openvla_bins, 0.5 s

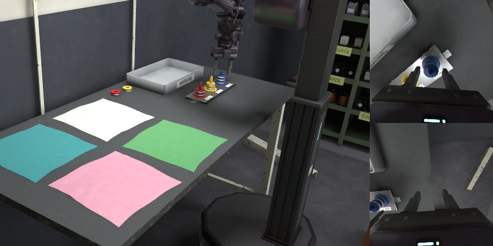R 233 -345 2123, -8 90 42, 51 -33 79, 56. L 168 -232 1948, -8 90 42, 97 -4 26, 56. Base. Camera 671, 8 -90 -43

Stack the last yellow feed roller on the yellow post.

128 128 128 128 128 128 131 84 100 97 129 125 127 131 128 128 128
